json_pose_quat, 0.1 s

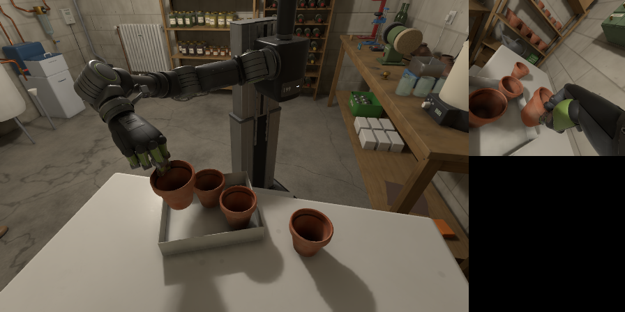R 342 -592 187, 21 6 -98, 94 25 22, 1, tips 16 41 112, 24 58 112, 8 58 113, -12 48 56, -26 46 51. Camera 742 -652 496, -68 41 -61, 53 85 -3
{"arm": {"position": [0.342, -0.592, 0.187], "rotation": [0.066, 0.605, 0.788, 0.090], "gripper": 0.001, "thumb": [0.016, 0.041, 0.112], "index": [0.024, 0.058, 0.112], "middle": [0.008, 0.058, 0.113], "ring": [-0.012, 0.048, 0.056], "little": [-0.026, 0.046, 0.051]}}

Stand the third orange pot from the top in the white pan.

{"arm": {"position": [0.343, -0.592, 0.182], "gripper": 0.000, "thumb": [0.022, 0.068, 0.098], "index": [0.023, 0.046, 0.108], "middle": [0.005, 0.046, 0.107], "ring": [-0.012, 0.047, 0.056], "little": [-0.025, 0.045, 0.051]}}
